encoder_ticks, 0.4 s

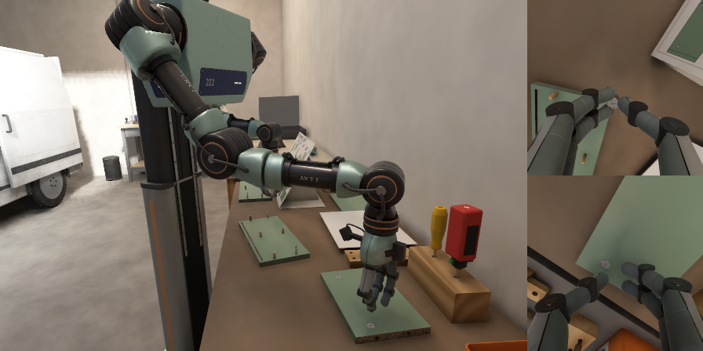R joints 30 -4 58 -4 -88 -68, 567 -202 67, -1 0 -100, 33 94 0, 14, tips 0 -16 145, 12 15 147, -12 15 147. L joints -55 9 137 5 -81 -119, 133 254 93, 0 0 -100, 59 81 0, 3, tips 0 12 146, 12 -8 147, -12 -9 147. Torso joints 819. Base. Camera 618 -749 458, -44 86 -25, 89 45 -4
2384,2003,2708,2008,1047,1271,14,0,-16,145,12,15,147,-12,15,147,1418,2150,3609,2109,1121,689,3,0,12,146,12,-8,147,-12,-9,147,819,0,0,2048

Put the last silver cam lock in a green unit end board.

2382,2001,2713,2006,1045,1271,14,0,-17,146,12,14,147,-12,15,147,1415,2158,3610,2114,1123,695,0,0,5,143,12,-3,145,-12,-2,144,819,-2,4,2048
